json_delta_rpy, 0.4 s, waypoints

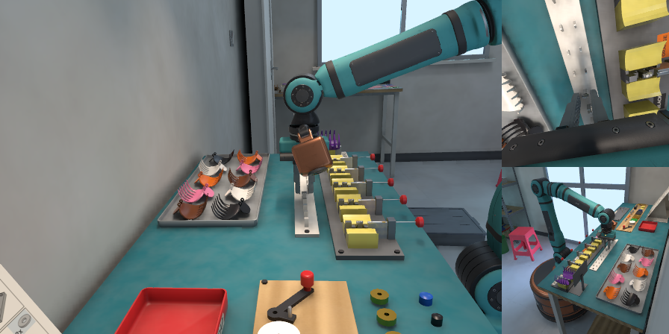R 445 -213 40, 1 0 -100, -91 41 -1, 20. Camera 826 580 365, -29 -91 -29, -95 32 -5

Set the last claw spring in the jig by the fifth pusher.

{"arm": {"position": {"x": -0.3, "y": -0.3, "z": 0.4}, "grip": 0.09}}
